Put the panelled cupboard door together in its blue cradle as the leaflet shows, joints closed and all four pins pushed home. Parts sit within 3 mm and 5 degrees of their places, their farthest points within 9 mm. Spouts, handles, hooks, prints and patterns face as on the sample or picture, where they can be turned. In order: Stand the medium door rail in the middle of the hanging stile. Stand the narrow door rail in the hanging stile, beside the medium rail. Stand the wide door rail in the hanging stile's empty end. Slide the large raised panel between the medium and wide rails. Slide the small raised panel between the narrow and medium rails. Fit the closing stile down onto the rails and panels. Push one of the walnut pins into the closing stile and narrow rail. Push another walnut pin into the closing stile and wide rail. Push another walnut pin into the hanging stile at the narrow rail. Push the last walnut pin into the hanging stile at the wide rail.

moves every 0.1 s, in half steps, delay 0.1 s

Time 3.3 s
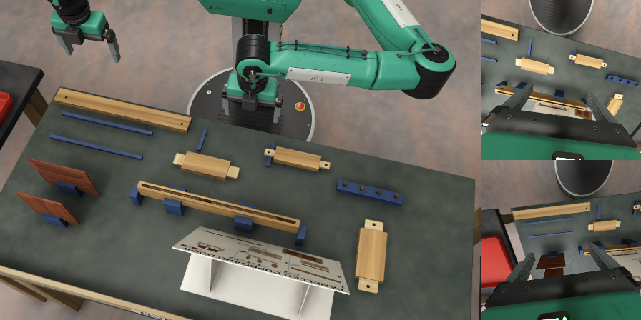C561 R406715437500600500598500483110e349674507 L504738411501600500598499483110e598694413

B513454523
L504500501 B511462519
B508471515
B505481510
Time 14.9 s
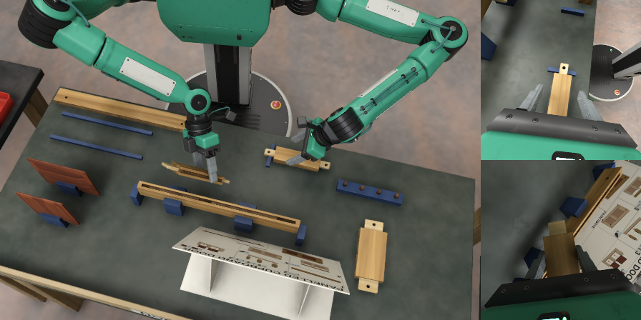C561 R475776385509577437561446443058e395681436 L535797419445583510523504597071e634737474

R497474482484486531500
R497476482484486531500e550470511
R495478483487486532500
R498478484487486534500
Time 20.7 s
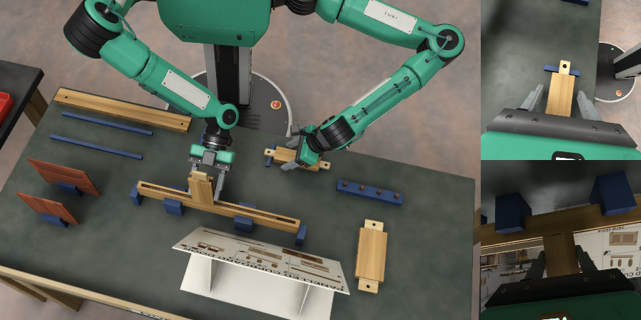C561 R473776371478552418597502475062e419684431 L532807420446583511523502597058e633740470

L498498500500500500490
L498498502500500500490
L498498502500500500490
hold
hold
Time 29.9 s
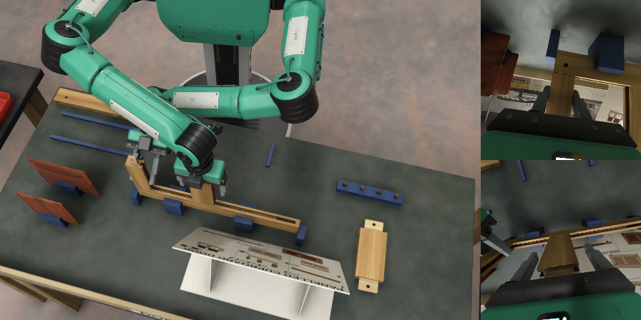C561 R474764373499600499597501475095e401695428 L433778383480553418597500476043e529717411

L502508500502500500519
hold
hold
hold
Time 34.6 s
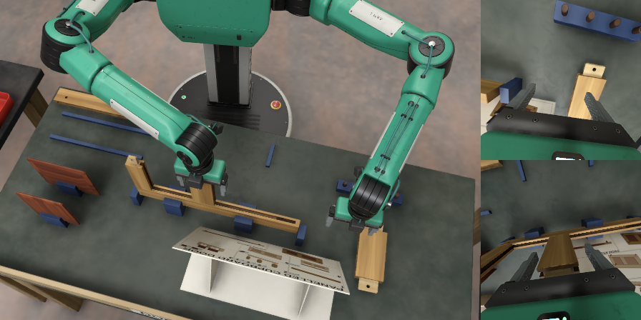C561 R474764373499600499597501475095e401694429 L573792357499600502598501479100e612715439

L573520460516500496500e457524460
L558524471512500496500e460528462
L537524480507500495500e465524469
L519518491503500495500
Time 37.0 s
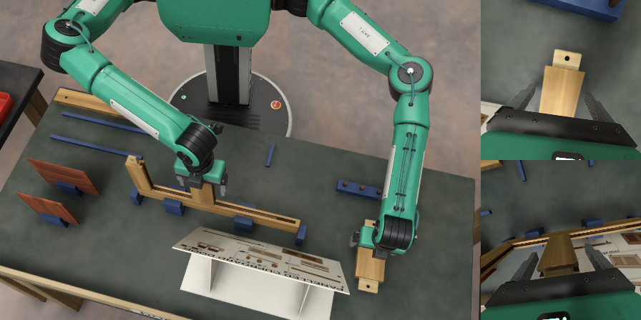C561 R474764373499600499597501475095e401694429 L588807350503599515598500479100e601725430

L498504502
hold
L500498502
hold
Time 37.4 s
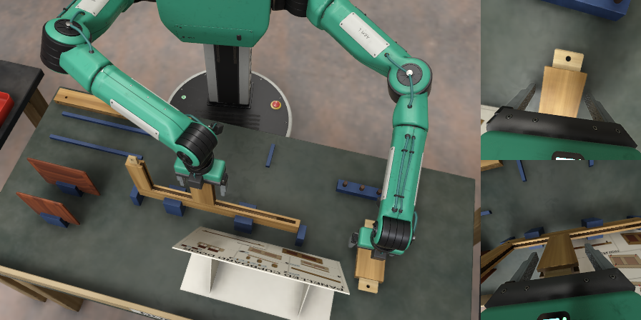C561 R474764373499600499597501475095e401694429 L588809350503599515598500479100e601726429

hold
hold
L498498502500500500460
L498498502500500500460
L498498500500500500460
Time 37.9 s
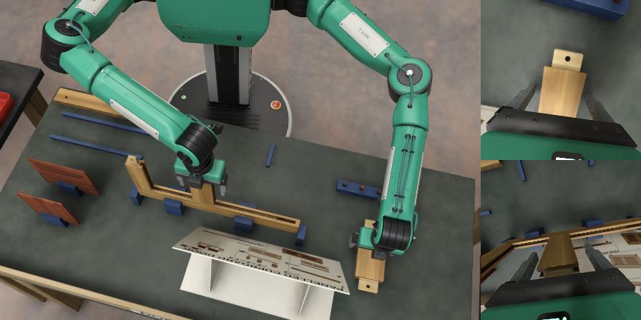C561 R474764373499600499597501475095e401694429 L588809350503599515598500479090e601726430

L498498500500500500460
L498498502500500500490
L498498502500500500490
L498498502500500500490
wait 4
L498490502
L497478505498500500500
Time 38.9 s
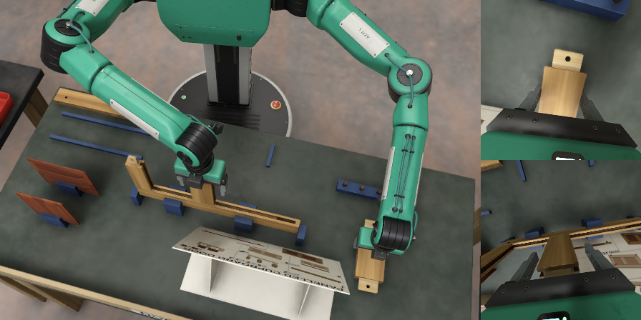C561 R474764373499600499597501475095e401694429 L588809350503599515598500479073e601726430

L494462511494500501500e516474514
L489450520488500504500
L483440535481500505500
L475440546475500508500
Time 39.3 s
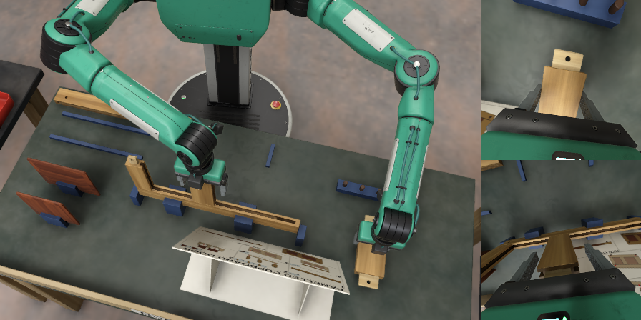C561 R474764373499600499597501475095e401694429 L587802352502599511598500479073e606721434

L468442557469500509500
L463444562465502509500
L461446563463502510500
L460446559463502510500
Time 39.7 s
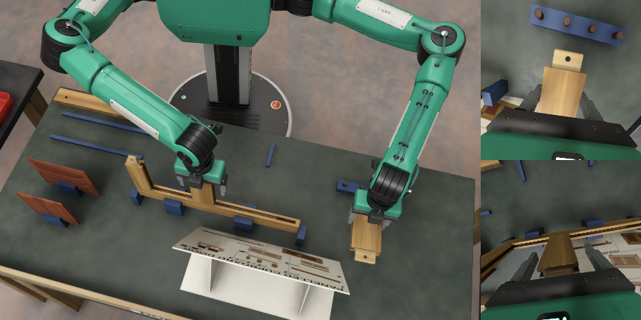C561 R474764373499600499597501475095e401694429 L581791363497599489598501479073e622717452

L460448553463500510500
L457452547463500510500
L453454540463502510500
L452456532463502510500
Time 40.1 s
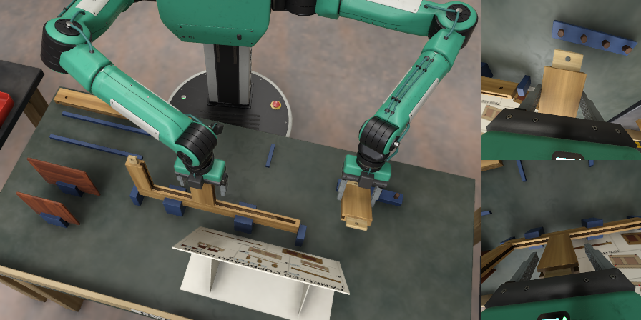C561 R474764373499600499597501475095e401694429 L573780374490592462598501478073e633719470

L450460520463500510500
L449464510463500508500e507506519
L445466500463502508500e498500502
L442466491463502510500
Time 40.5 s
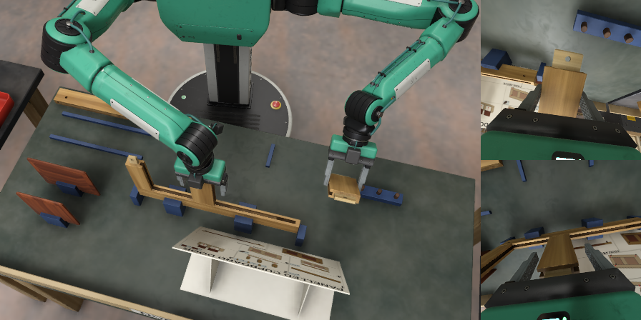C561 R474764373499600499597501475095e401694429 L563772379485577438597501478073e636722478

L438468479463502510500
L437472471461500508500
L436476463461500508500
L433478460461500508500
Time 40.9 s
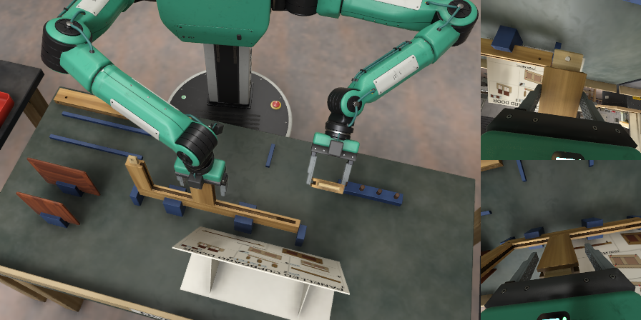C561 R474764373499600499597501475095e401695429 L550766374480556420597501477073e635722474

L432482456461500508500
L432486456463500508500e462524427
Re503510495 L439494459465500507500e461526433
L450502465471500507500
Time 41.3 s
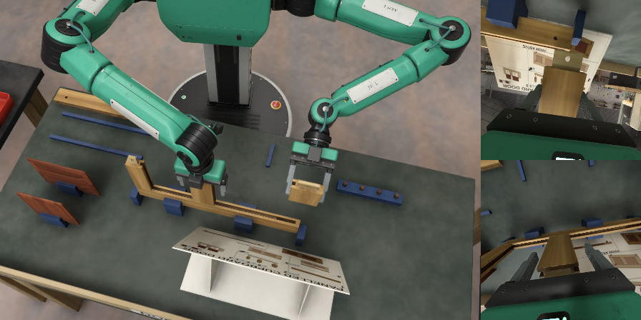C561 R474764373499600499597501475095e401695429 L536762365477531408597501476073e628726460

L466506477481502505500
L480506489488500502500
L491502497494500501500
hold
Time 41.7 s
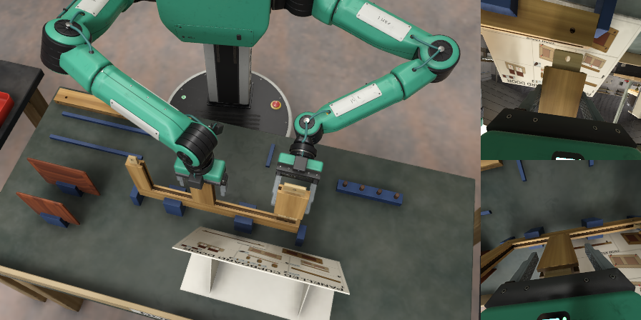C561 R474764373499600499597501475095e401695428 L529764359476515404597501476073e622731451

hold
hold
R498512502 L498502500
R498514502 L498506498
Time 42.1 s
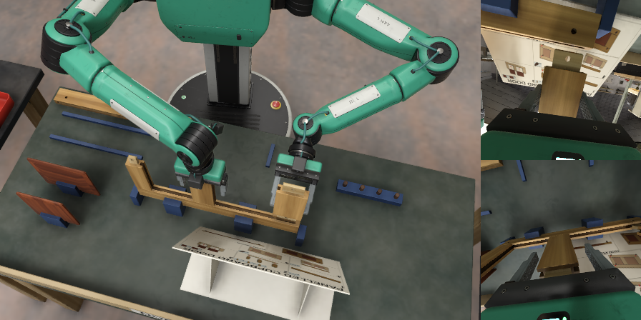C561 R474764373499600499597501475095e401695428 L528764359476514404597501476073e622731451

R498516502 L498512498
R498520502 L498516498
L498522500502498498500
L498526500
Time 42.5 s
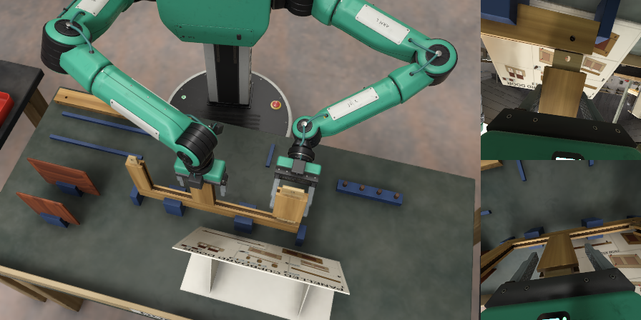C561 R474765373499600499597501475095e401695428 L528767359476515404597501476073e622733450

L498528500504500499500
L500532498e495504495
hold
hold
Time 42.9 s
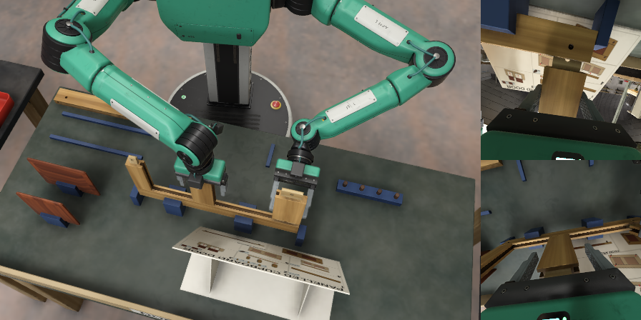C561 R474765373499600499597501475095e401695428 L528770359476515404597500476073e621734449

hold
R498522502 L498526500506500497500
R498524502 L498540500508500497500
R498530502 L500550500508500499500
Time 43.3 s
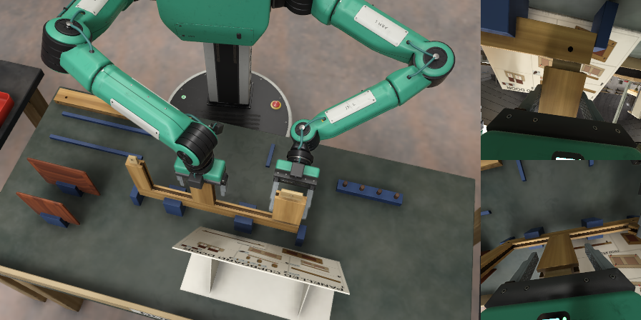C561 R474765373499600499597501475095e401695428 L528771359477515404597500476073e621734449

R498534502 L500548502508500499500
L500536502
R498532500 L498532500
R498520500 L498520500506500499500
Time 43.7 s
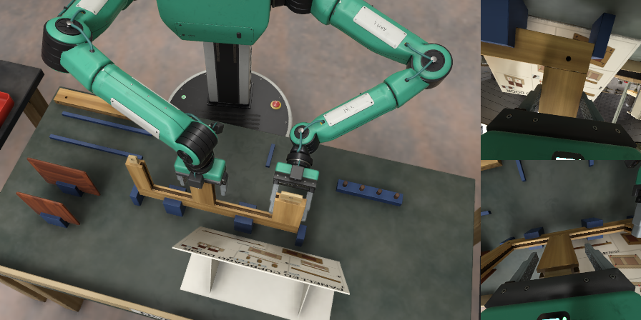C561 R474765373499600499597501475095e401695428 L528774359477514404597500476073e620737449

R498510500 L498510502504500499500
R498508500 L500506502502500500500
Le497494496
hold
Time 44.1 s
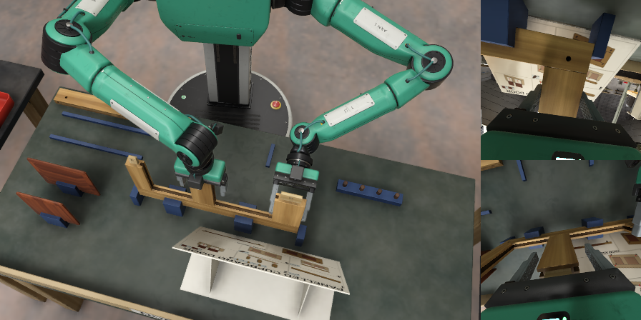C561 R474764373499600499597501475095e401695428 L528774359477515404597500476073e620737449

hold
L498506502502500500519
hold
hold
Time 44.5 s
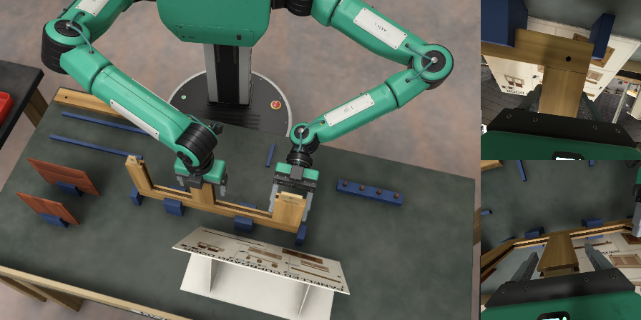C561 R474764373499600499597501475095e401695428 L528775359477515404597500476086e620736449

hold
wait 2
R499498504 L501500508
R499486506500502500500 L503500520
R497464519500506498500 L502498538502500498500
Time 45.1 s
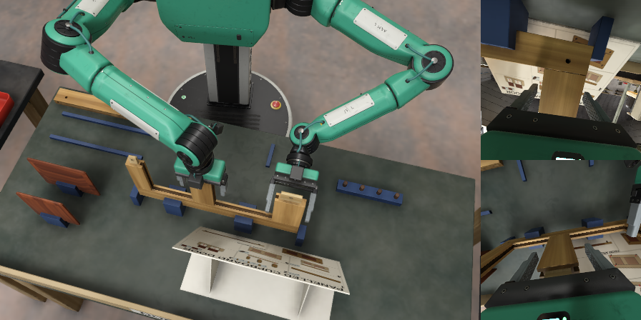C561 R474764373499600500597501475095e401695428 L528775359477516404597500476092e620736449

R493444535500510498500e484464517 L498496555501502496500
R488440556500516498500e471454525 L484500565505506491500
R485446575499524496500e460452530 L466504568508508487500
R483458590499528496500 L443506565513512482500
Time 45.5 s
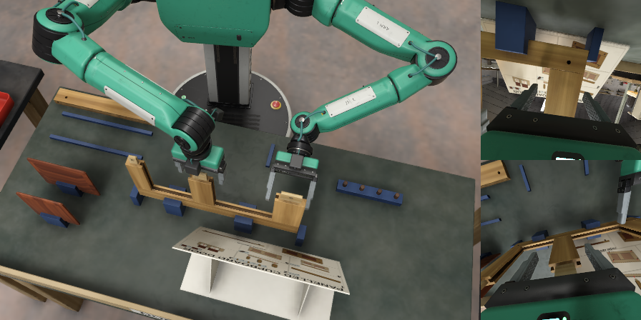C561 R473755379500600499595500468095e397688432 L528775369475518405597498475092e623736453

R481466598501532496500 L425508566515516477500e472484460
R477474601501534494500 L417508563516518475500e455478444
R473476601501536494500 L410508562518518475500e443478434
R468480596501536494500 L405510563518520475500e434474427
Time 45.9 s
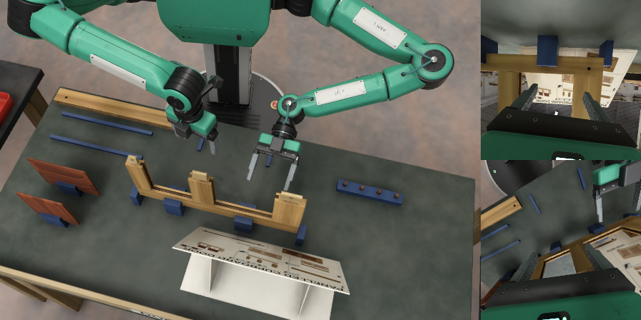C561 R469747399503600498585496448095e385678441 L514777383469532410592486464092e618732445

R463482591503536493500 L403512564518524475500e424472425
R454486580503538493500 L402512562518524475500e414470428
R446490567503538493500 L401512564516526475500e404466430
R437496552503538491500 L399514568517526477500e395468433
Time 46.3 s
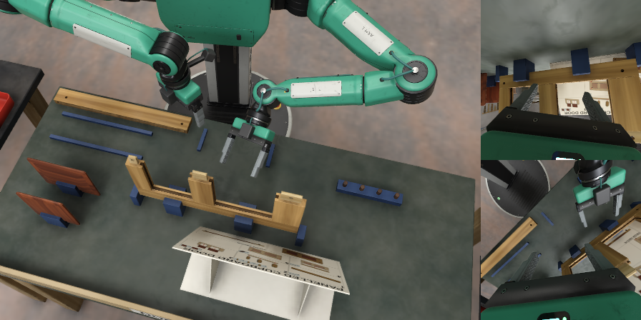C561 R462744417508600497568493427095e373671452 L494780396463550421581476447092e602726430

R429500537503536491500 L403514566517526477500e398470443
R418504521503536493500 L403512567517528479500e393470452
R412508507505536493500 L405514567517530479500e395470460
R410510492503536493500 L405510567517530481500e396468465
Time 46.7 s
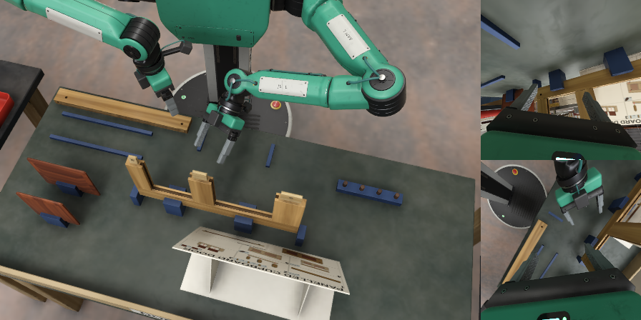C561 R447744425513599496545491411095e357672464 L473783410459565436564471429092e580720418

R406518478503532493500 L407514569516530483500e397476473
R406520466503530495500 L407512569516532483500e394480482
R407520458503528495500 L409512569516532485500e397484489
R410520453503526495500 L412510570516532487500
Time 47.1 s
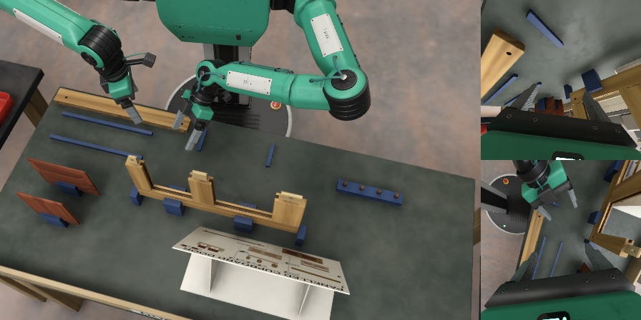C561 R427747421517598495521491403095e342680476 L453786424456578454543473414092e557714412

R412522451503524495500 L412512570516534487500
R415520448501522496500e474532516 L413510568516534487500
R415520446501522496500e480526513 L414508570515534490500
R415522446502522498500e485526508 L416508570515534492500
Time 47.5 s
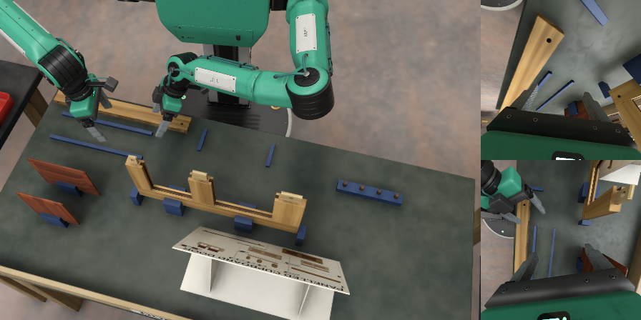C561 R407752411520598494503494400095e334689482 L434789438456586475518481404092e536712411

R415524446504522497500 L415510568515534494500
R417524446503522495500e485544496 L417512563516534496500
R421528449503522495500e485546494 L420516559516532496500
R433532458502518498500e493532491 L429522549512528498500
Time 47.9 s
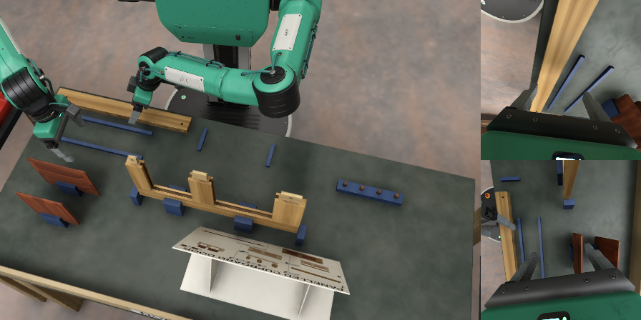C561 R389758399522597494487497401095e330696483 L415791452458591496493492401092e517715413

R446532466502514498500e498518490 L442526541510522498500
R466524477500510498500 L464522528506514499500
R482518487 L480516517504508501500
R493508495 L493508507
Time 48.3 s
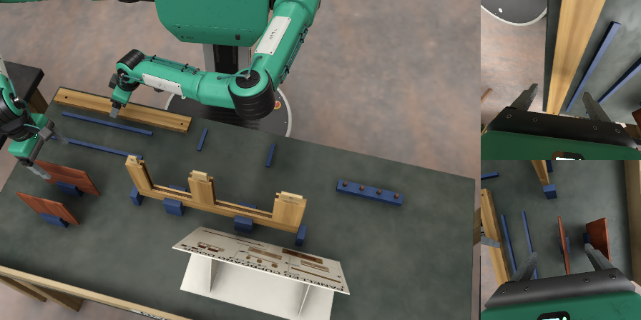C561 R376765392524597493476499403095e329701482 L402796460460591509476500403092e505722417

L500502502
hold
L502498502
hold
hold
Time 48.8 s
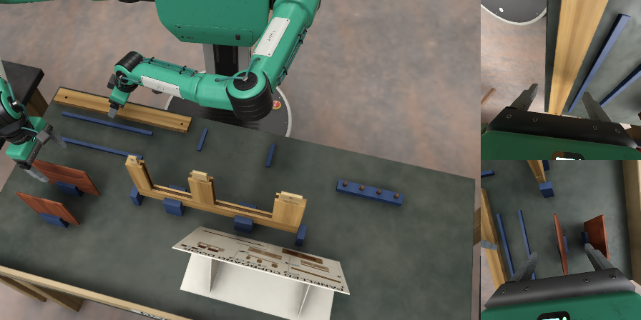C561 R375766391524597492476498403095e329702481 L401798461460591511475501403092e504724417

L504498501
R504496501
hold
hold
hold
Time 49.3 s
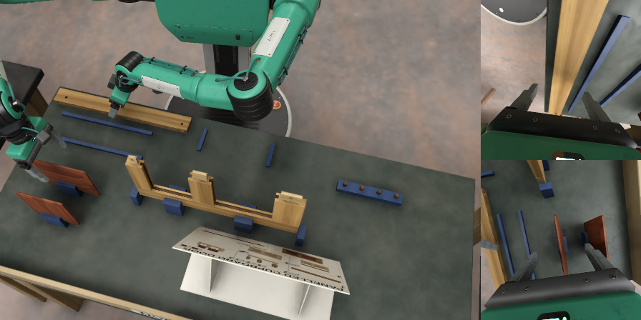C561 R375766391524597492476498403095e329702481 L402798461460591511475501403092e505724417

R502508502500502500460
R500520502502502500460
R500538502502500500463
R500550502
